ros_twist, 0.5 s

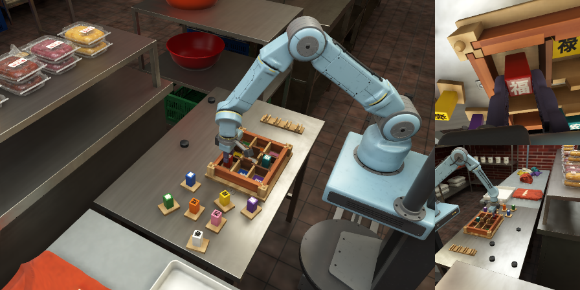R 531 227 80, 0 0 -100, -1 -100 0, 25. Camera 142 1046 938, 35 -67 -66, -88 -48 3

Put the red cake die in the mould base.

twist: {linear: {x: 0.000, y: 0.000, z: -0.014}, angular: {x: -0.01, y: 0.01, z: 0.00}}
gripper: {position: 0.035}
